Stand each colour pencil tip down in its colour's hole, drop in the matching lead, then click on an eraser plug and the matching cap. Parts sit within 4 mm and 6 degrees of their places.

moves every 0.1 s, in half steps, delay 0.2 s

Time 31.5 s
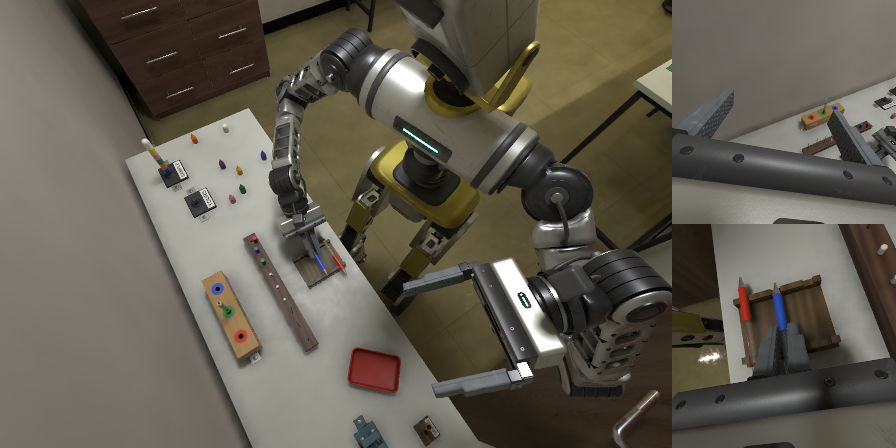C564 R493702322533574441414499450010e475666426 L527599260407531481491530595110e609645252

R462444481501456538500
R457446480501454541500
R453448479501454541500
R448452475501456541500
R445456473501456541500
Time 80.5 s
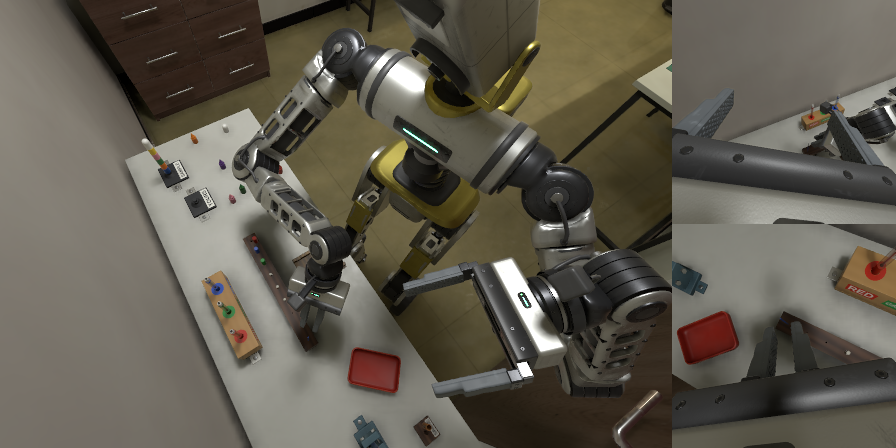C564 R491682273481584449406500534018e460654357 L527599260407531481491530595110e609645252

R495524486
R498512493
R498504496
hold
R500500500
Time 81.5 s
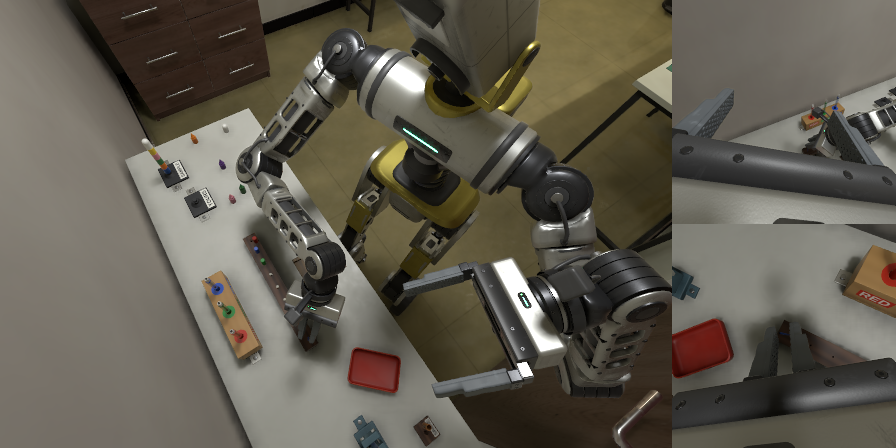C564 R490688269482584448406501533012e461655357 L527599260407531481491530595110e609645252

hold
R500500500500500500497
hold
R500500500500500500497
hold
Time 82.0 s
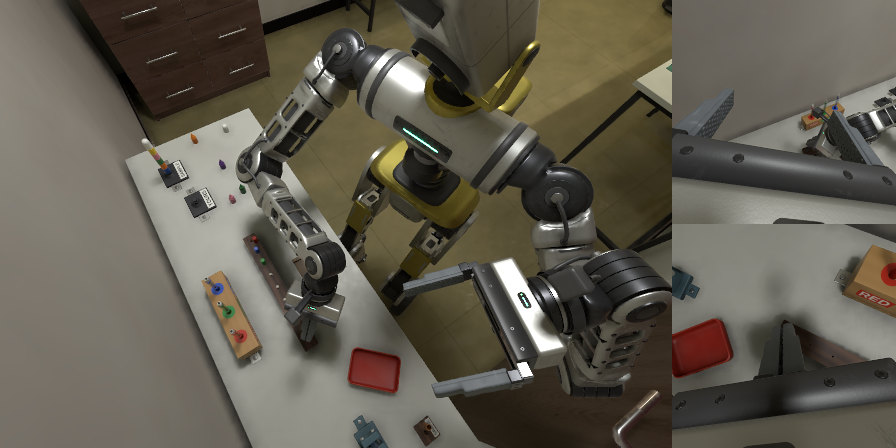C564 R490688269482584448406500534001e461655357 L527599260407531481491530595110e609645252

hold
R500486500
R500470500
R500452500500504500500
R496440502500506500500
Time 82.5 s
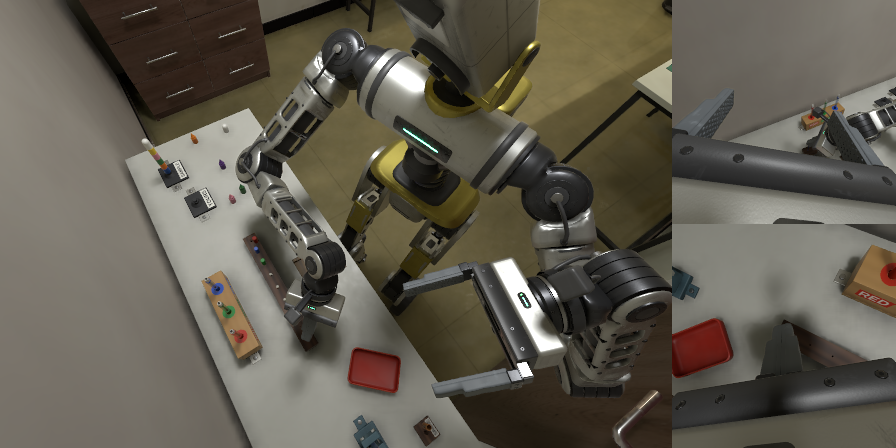C564 R490686269482584448406500534000e461654356 L527599260407531481491530595110e609645252

R488422509500508500500
R478408516502512501500e471442482
R461410528502512501500e457432497
R444420540500512500500e449434521
R433440552501512498500e449450544
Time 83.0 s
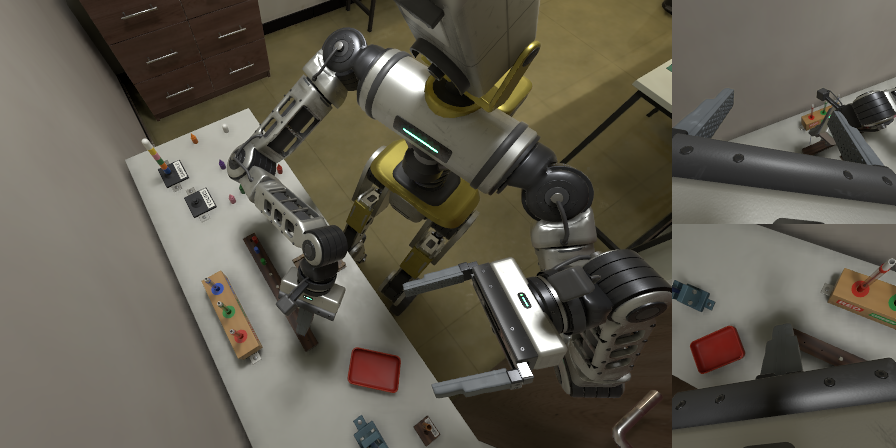C564 R485664272477584450409500541000e455643353 L527599259407531481491530595110e609645252

R423456557501512498500
R417474562500512500500
R414486565502512501500
R414492565503512500500
R414494563501512498500
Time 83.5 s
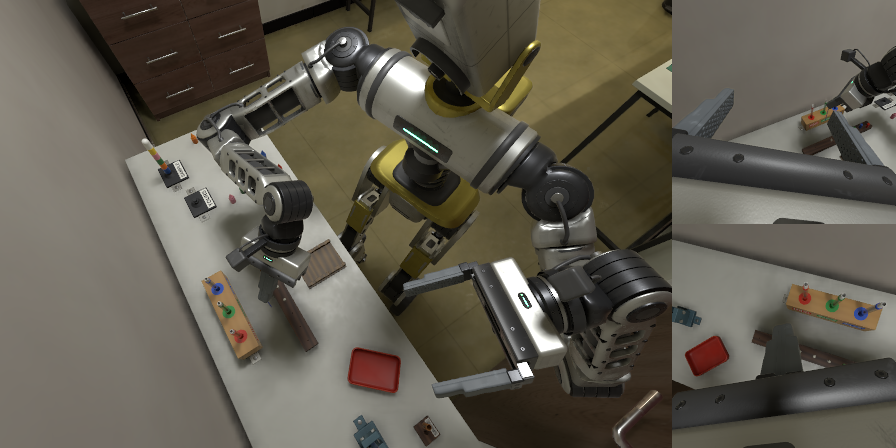C564 R467654286473584453414500550000e443635370 L527599259407531481491530595110e609645252

R415496561500512500500
R421496560502512501500
R442496546502512501500
R462498529500512500500
R483500512
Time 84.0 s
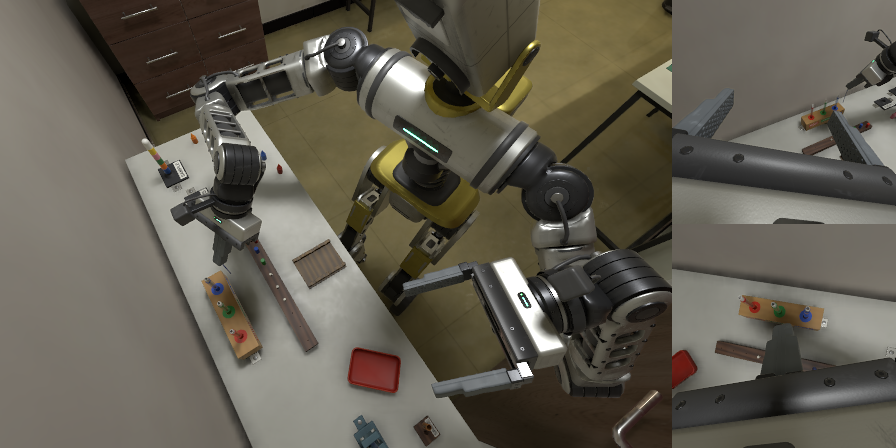C564 R444652303468584457420500560000e439632391 L527599260407531481491530595110e609645252

R493500502
hold
R500500500
R498500499
R490502487
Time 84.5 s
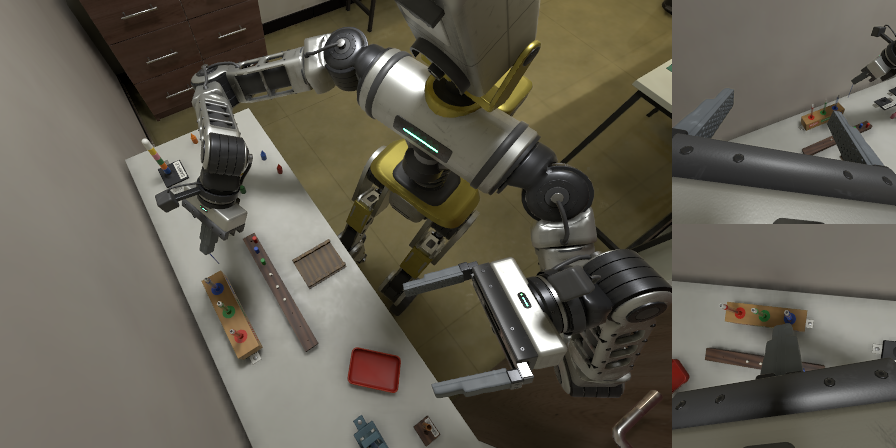C564 R441652305466584458422500563000e439632393 L527599260407531481491530595110e609645252

R479502474
R472504468
R470506467
R480510477
R491510488
